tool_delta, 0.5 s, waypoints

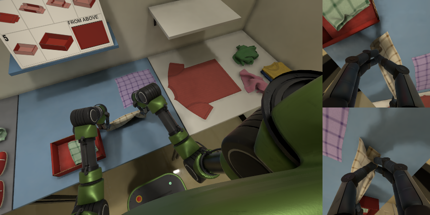R -103 747 414, 0 100 0, 80 0 -60, 0, tips 0 -9 145, 12 3 146, -12 2 146. L -285 747 331, 0 100 0, 8 0 100, 0, tips 0 5 144, 12 -3 146, -12 -2 146. Base. Camera 842, 0 86 50, 100 0 0

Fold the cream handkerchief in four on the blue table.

R484528521500500500501t500526486i500481490m500481489 L485472521500500500500t500476485i500518490m500518489 B500500500
